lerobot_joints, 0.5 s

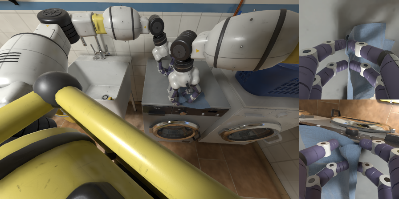R joints 112 -2 -105 91 -76 86 139, 599 90 894, 13 -20 -97, -62 74 -24, 51, tips 30 -38 235, 29 38 235, -29 13 224, -29 -12 224. L joints 105 48 -103 98 -80 64 -1, 801 287 910, 25 -29 -92, 61 -69 38, 0, tips 29 7 234, 29 -18 234, -29 -14 228, -29 12 229. Torso joints 537. Camera 135 42 1396, 52 34 -78, 55 -84 0
{"right_j1.pos": 111.8, "right_j2.pos": -2.3, "right_j3.pos": -105.3, "right_j4.pos": 90.8, "right_j5.pos": -76.1, "right_j6.pos": 85.7, "right_j7.pos": 138.6, "right_grip.pos": 25, "right_thumb_x.pos": 29.6, "right_thumb_y.pos": -38.4, "right_thumb_z.pos": 234.7, "right_index_x.pos": 29.5, "right_index_y.pos": 38.4, "right_index_z.pos": 234.7, "right_middle_x.pos": -29.5, "right_middle_y.pos": 13.3, "right_middle_z.pos": 224.5, "right_ring_x.pos": -29.5, "right_ring_y.pos": -12.0, "right_ring_z.pos": 223.8, "left_j1.pos": 104.8, "left_j2.pos": 48.3, "left_j3.pos": -102.8, "left_j4.pos": 97.9, "left_j5.pos": -80.0, "left_j6.pos": 64.5, "left_j7.pos": -0.7, "left_grip.pos": 0, "left_thumb_x.pos": 29.1, "left_thumb_y.pos": 7.1, "left_thumb_z.pos": 234.3, "left_index_x.pos": 29.5, "left_index_y.pos": -17.8, "left_index_z.pos": 234.4, "left_middle_x.pos": -29.5, "left_middle_y.pos": -13.5, "left_middle_z.pos": 228.4, "left_ring_x.pos": -29.5, "left_ring_y.pos": 11.7, "left_ring_z.pos": 228.7, "t1.pos": 536.9}

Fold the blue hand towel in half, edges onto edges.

{"right_j1.pos": 111.2, "right_j2.pos": -4.1, "right_j3.pos": -105.3, "right_j4.pos": 90.4, "right_j5.pos": -76.3, "right_j6.pos": 85.2, "right_j7.pos": 139.7, "right_grip.pos": 26, "right_thumb_x.pos": 29.6, "right_thumb_y.pos": -38.4, "right_thumb_z.pos": 234.8, "right_index_x.pos": 29.5, "right_index_y.pos": 38.7, "right_index_z.pos": 234.8, "right_middle_x.pos": -29.5, "right_middle_y.pos": 1.4, "right_middle_z.pos": 219.1, "right_ring_x.pos": -29.5, "right_ring_y.pos": -0.5, "right_ring_z.pos": 218.4, "left_j1.pos": 104.0, "left_j2.pos": 50.6, "left_j3.pos": -104.0, "left_j4.pos": 98.3, "left_j5.pos": -78.2, "left_j6.pos": 63.7, "left_j7.pos": -3.0, "left_grip.pos": 0, "left_thumb_x.pos": 29.2, "left_thumb_y.pos": -18.8, "left_thumb_z.pos": 220.9, "left_index_x.pos": 29.5, "left_index_y.pos": 20.6, "left_index_z.pos": 215.7, "left_middle_x.pos": -29.5, "left_middle_y.pos": 2.9, "left_middle_z.pos": 220.9, "left_ring_x.pos": -29.5, "left_ring_y.pos": -7.1, "left_ring_z.pos": 219.7, "t1.pos": 536.7}
